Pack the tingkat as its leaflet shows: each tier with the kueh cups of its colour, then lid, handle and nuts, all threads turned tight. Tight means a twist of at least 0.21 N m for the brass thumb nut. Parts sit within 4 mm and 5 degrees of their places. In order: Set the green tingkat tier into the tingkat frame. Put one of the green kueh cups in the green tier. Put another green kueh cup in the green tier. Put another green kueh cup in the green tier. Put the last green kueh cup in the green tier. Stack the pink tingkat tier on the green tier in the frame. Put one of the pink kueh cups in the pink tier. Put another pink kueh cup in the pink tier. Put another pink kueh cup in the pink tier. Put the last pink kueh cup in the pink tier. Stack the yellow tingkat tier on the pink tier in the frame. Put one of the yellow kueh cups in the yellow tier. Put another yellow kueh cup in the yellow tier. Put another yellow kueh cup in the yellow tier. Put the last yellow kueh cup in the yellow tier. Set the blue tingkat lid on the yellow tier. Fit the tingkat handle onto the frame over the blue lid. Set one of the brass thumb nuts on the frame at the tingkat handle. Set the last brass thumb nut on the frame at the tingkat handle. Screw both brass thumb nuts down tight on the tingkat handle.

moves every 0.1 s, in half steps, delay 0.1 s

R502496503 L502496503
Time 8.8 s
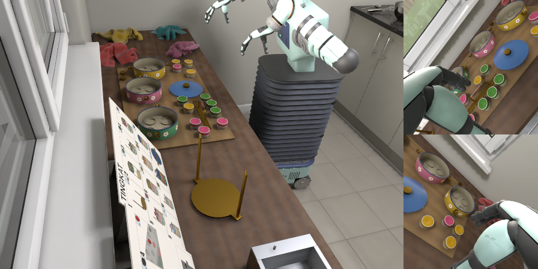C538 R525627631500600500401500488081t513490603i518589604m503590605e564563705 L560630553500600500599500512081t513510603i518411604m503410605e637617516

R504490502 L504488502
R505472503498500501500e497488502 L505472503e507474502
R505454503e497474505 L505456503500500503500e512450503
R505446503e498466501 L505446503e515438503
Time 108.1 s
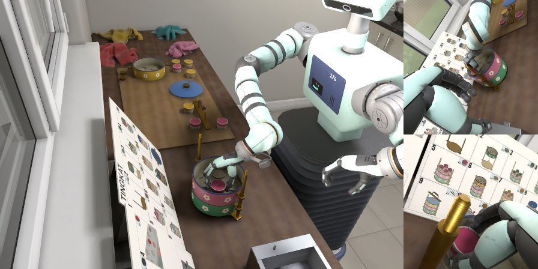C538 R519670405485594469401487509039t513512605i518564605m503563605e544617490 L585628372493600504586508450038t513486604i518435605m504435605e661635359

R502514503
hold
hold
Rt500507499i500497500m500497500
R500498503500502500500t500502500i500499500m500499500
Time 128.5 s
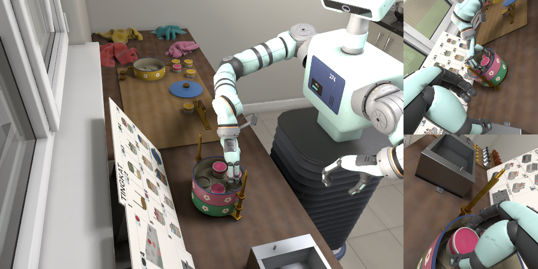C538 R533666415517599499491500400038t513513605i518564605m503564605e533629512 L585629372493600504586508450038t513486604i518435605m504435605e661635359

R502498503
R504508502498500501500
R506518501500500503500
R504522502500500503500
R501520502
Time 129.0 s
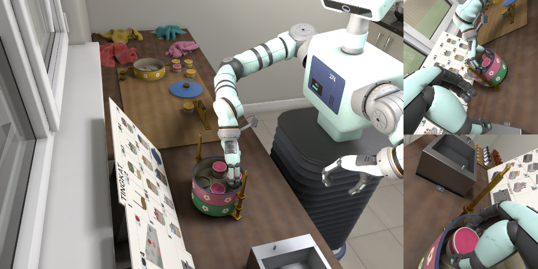C538 R533669415516599498491500400038t513514605i518564605m503564605e533631512 L585629372493600504586508450038t513486604i518435605m504435605e661635359

R501510502
hold
hold
R502496503500502500500t500508499i500495499m500497499
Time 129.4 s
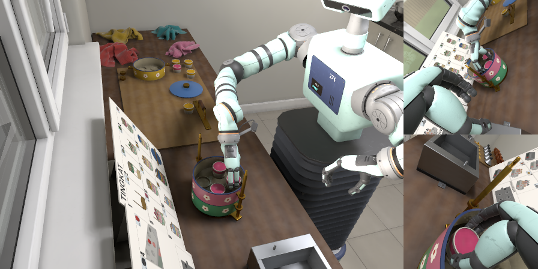C538 R533672415515599498491500400038t513514605i518564605m503564605e534632512 L585628372493600504586508450038t513486604i518435605m504435605e661635359

Rt500503500i500498500m500499500
Rt500499500i500501500m500501500
R501494502t500499500i500501500m500501500
R501478502t500498500i500502500m500502500
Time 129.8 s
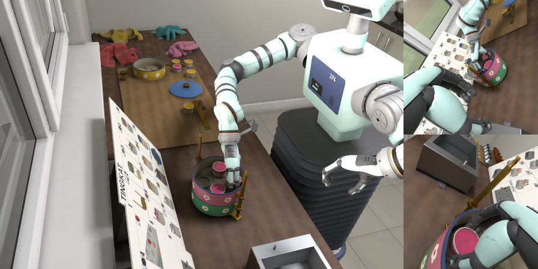C538 R533672415515599498490500401040t513512605i518565605m503565606e534632512 L585629372493600504586508450038t513486604i518435605m504435605e661635359

R502458503t500498500i500502500m500503500
R502434503500498500500t500495500i500506500m500506500
R501414504t500495500i500506500
R501398504
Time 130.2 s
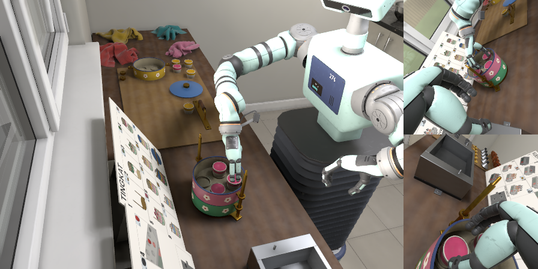C538 R533661415515599498491500400048t513509605i518569605m503570606e533628512 L585628372493600504586508450038t513486604i518435605m504435605e661635359

R501392507
R493404533500502503500
R487424561501504504500
R479458587501504504500
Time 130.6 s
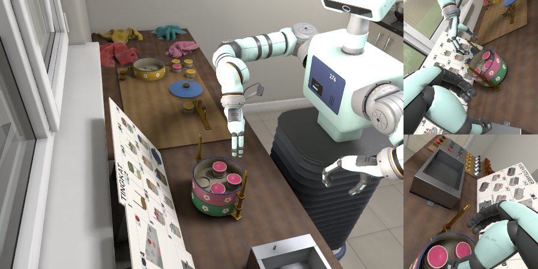C538 R532640420514599498490500401053t513506605i518572605m503572606e530615514 L585629372493600504586509450038t513486604i518435605m504435605e661635359

R475486604499506506500
R471502609501506507500
R473506608503506508500
R473508608502506506500
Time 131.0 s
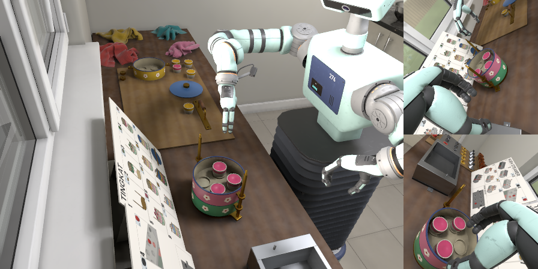C538 R526637442508600497485499401053t513506605i518572605m503572606e525613534 L585628372493600504586508450038t513486604i518435605m504435605e661635359

R473510608502506506500
R473512608505506506500
R471514609505506506500
R470516607502504506500
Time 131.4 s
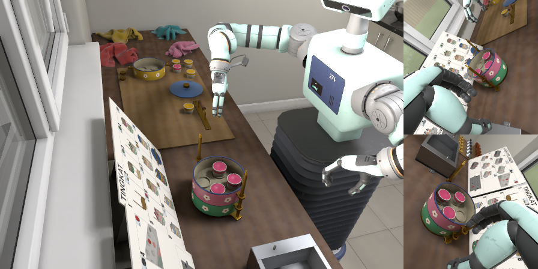C538 R520640465503600499480499402053t513506605i518572605m503572606e527614557 L585628372493600504586509450038t513486604i518435605m504435605e661635359

R470516607502504506500
R470518607502506506500
R469518606502506506500
R469518606503506508500
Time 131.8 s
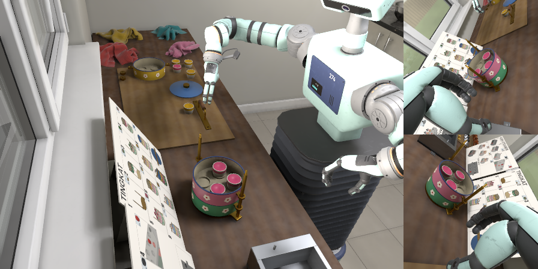C538 R513644488498600499476499403053t513506605i518572605m503572606e535615578 L585628372493600504586508450038t513486604i518435605m504435605e661635359

R470518605503506508500e554500569
R470516605505506506500
R470516605505506506500
R470516605502506506500
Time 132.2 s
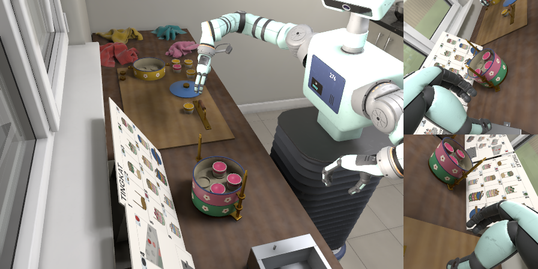C538 R506648511493600502472500404053t513506605i518572605m503572606e547614595 L585628372493600504586508450038t513486604i518435605m504435605e661635359

R472516603502506506500
R473516605503508508500
R475516604503506508500
R476516603503506508500
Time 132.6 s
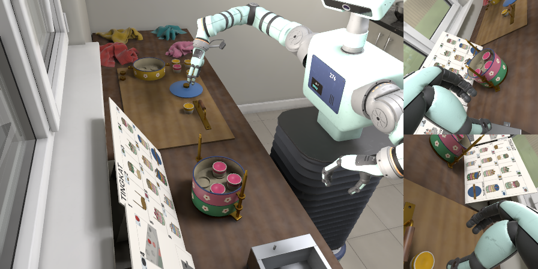C538 R499652534488599503467499405053t513506605i518572605m503572606e561608605 L585628372493600504586508450038t513486604i518435605m504435605e661635359

R475516604503506508500
R475516604505506506500
R475516604505506506500
R476514605503506508500
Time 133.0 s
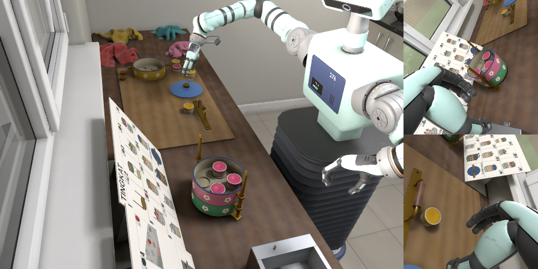C538 R493656557483598506463500407053t513506605i518572605m503572606e570602610 L585628372493600504586508450038t513486604i518435605m504435605e661635359

R477514604503506508500
R477516604503506508500e510496503
R479516606505506506500
R479516603505506506500
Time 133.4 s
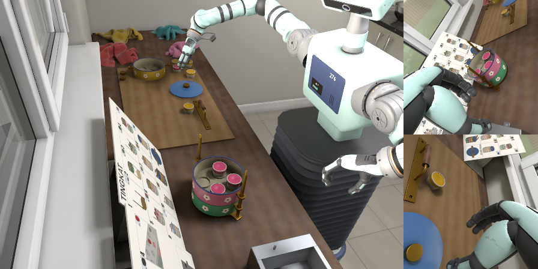C538 R488660581478597509459499409053t513506605i518572605m503572606e574599611 L585628372493600504586508450038t513486604i518435605m504435605e661635359

R479516603505506506500
R479516603505506506500e497562505
R479514606505506509500e490572500
R479518606506508508500e477564490
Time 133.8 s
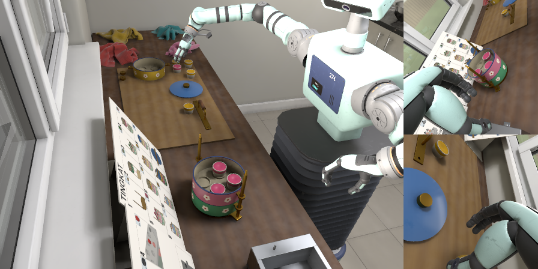C538 R483663604474596512455499411053t513506605i518572605m503572606e573608612 L585628372493600504586508450038t513486604i518435605m504435605e661635359

R478522598505508506500e458562479
R482538580504506505500e451560470
R488552555
R493550526504502502500
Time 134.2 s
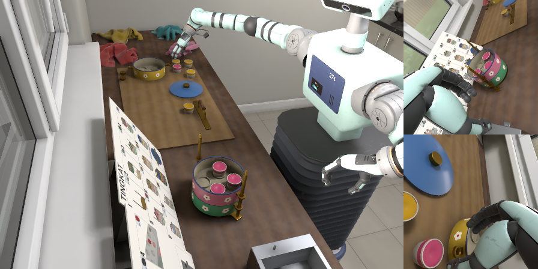C538 R479671625470594515451498413053t513506605i518572605m503572606e566622608 L585628372493600504586508450038t513486604i518435605m504435605e661635359

R498538507
R502518499
R500504497
hold
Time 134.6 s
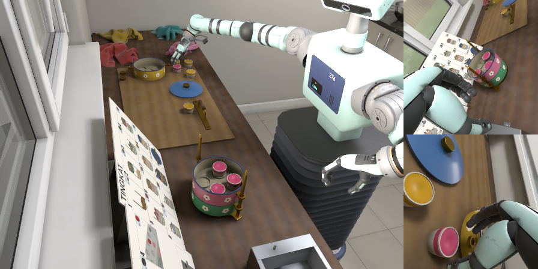C538 R478678627470594516451499413053t513506605i518572605m503572606e561627604 L585628372493600504586508450038t513486604i518435605m504435605e661635359

hold
hold
hold
R503496498
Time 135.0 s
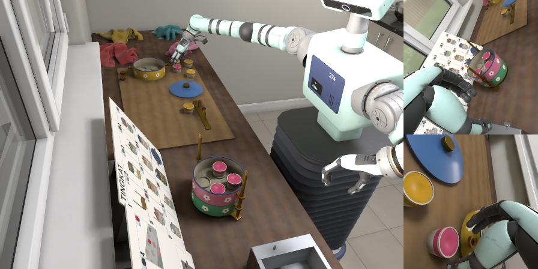C538 R478678627470594517451500413053t513506605i518572605m503572606e561627604 L585628372493600504586508450038t513486604i518435605m504435605e661635359

hold
R503496498
hold
hold
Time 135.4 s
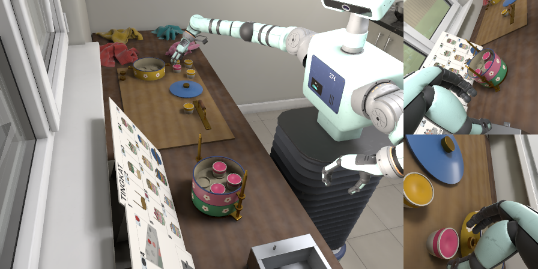C538 R478678626470594517451500413053t513506605i518572605m503572606e561627604 L585628372493600504586508450038t513486604i518435605m504435605e661635359

R502514499
R502532496
R500536497
R502532499
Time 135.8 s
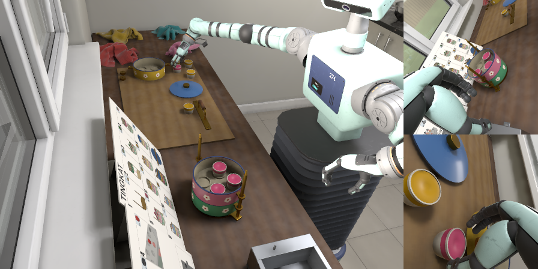C538 R478683626470594517451500413053t513506605i518572605m503572606e561629603 L585628372493600504586508450038t513486604i518435605m504435605e661635359

R502516499
R502502499502500499500
hold
hold
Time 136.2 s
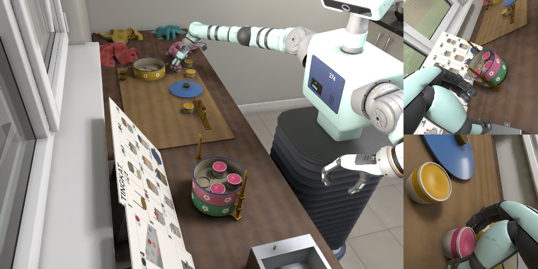C538 R478687626470594517451500413053t513506605i518572605m503572606e559632601 L585628372493600504586508450038t513486604i518435605m504435605e661635359

Rt500502500i500497500m500497500
Rt500504500i500495500m500495500
Ri500495500m500495500
Rt500504500i500495500m500495500
Rt500504500i500495500m500494500
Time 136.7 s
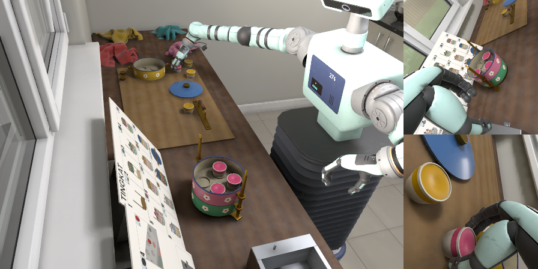C538 R478687626470594517451500413045t513509605i518567605m503567606e559632601 L585628372493600504586508450038t513486604i518435605m504435605e661635359

Rt500504500i500495500m500494500
Rt500500499i500495500m500494500
Rt500503500i500499500m500499500
Rt500508499i500498499m500499499
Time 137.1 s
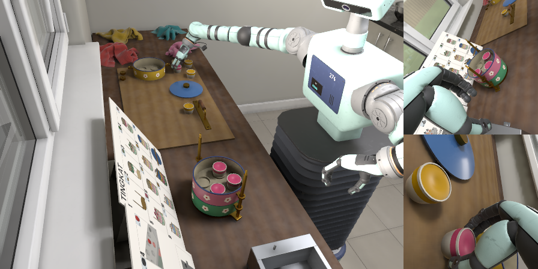C538 R478687626470594517451500413040t513509605i518562605m503562606e559632601 L585628372493600504586508450038t513486604i518435605m504435605e661635359

Rt501513499i500496499m500499499
R503494500i499494499m500497498
R503478500t500512498i499492499m501494498
R503458498
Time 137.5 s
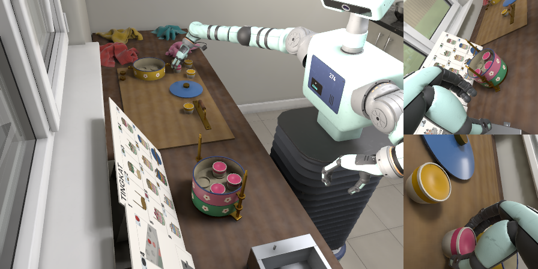C538 R478686626471594517451500413038t513512605i518563605m503563605e559631601 L585628372493600504586508450038t513486604i518435605m504435605e661635359

R504436492498498501500
R506420485m500495499
R509420460500498500500
R513430432500496500500e547446534
